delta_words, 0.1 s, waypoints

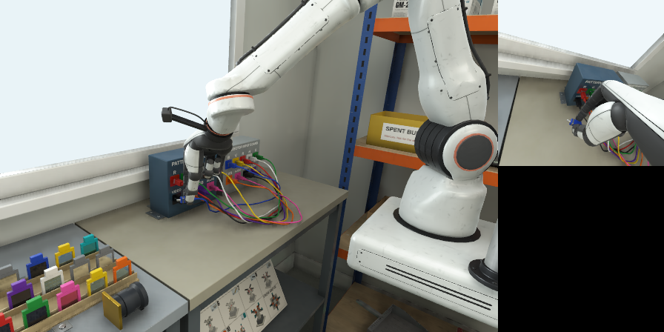R -129 317 753, -15 99 -5, -28 0 96, 0, tips 22 52 176, 24 81 178, 9 64 89, -15 61 79, -31 59 72. Base. Camera 427, 2 30 95, 100 -6 0

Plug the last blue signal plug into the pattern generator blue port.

R right 23 up 25 away 23 cw 18t502525491i504476490m500500500r500500500l501500500 B500500500
